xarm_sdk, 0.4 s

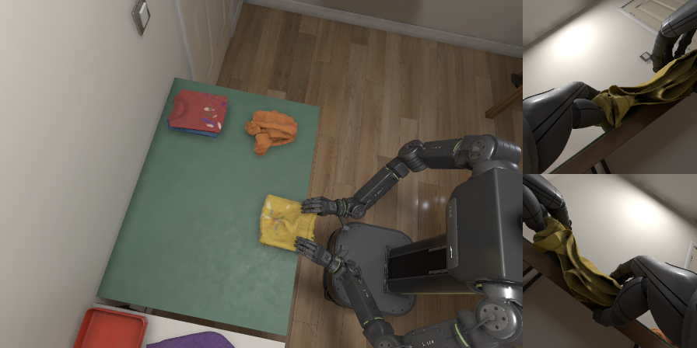R 491 -59 2, 89 23 -39, 38 10 92, 39, tips 13 13 104, 17 64 105, 4 66 105, -11 66 102, -22 69 93. L 492 58 5, 89 -24 -39, -38 10 -92, 6, tips 14 -56 98, 18 -76 107, 4 -72 105, -10 -75 103, -23 -76 91. Base. Camera 674 273 1155, 1 -36 -93, -98 -19 7
right.set_servo_cartesian([491.3, -59.4, 1.5, 113.0, -0.2, 104.7])
right.set_gripper_position(412)
right.move_thumb(12.7, 13.2, 104.3)
right.move_index(17.3, 64.1, 105.2)
right.move_middle(3.6, 65.5, 105.2)
right.move_ring(-10.8, 65.7, 102.1)
right.move_little(-22.4, 68.6, 93.3)
left.set_servo_cartesian([492.0, 58.3, 5.0, -113.1, -0.2, -105.4])
left.set_gripper_position(60)
left.move_thumb(14.4, -55.6, 98.3)
left.move_index(17.6, -75.6, 107.5)
left.move_middle(3.9, -72.2, 105.2)
left.move_ring(-10.5, -75.4, 102.5)
left.move_little(-23.3, -76.1, 91.1)
base.move(0.0, 0.0, 0.0)

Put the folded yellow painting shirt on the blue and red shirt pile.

right.set_servo_cartesian([489.1, -59.9, 4.9, 113.0, -0.1, 104.7])
right.set_gripper_position(277)
right.move_thumb(12.7, 19.5, 104.3)
right.move_index(17.3, 57.1, 105.2)
right.move_middle(3.6, 57.5, 105.2)
right.move_ring(-10.7, 57.7, 102.2)
right.move_little(-23.4, 74.9, 91.5)
left.set_servo_cartesian([490.4, 58.9, 10.7, -113.1, -0.2, -105.3])
left.set_gripper_position(0)
left.move_thumb(15.7, -62.5, 94.0)
left.move_index(17.2, -70.4, 107.4)
left.move_middle(3.9, -69.3, 105.2)
left.move_ring(-10.5, -74.4, 102.5)
left.move_little(-23.5, -76.3, 90.9)
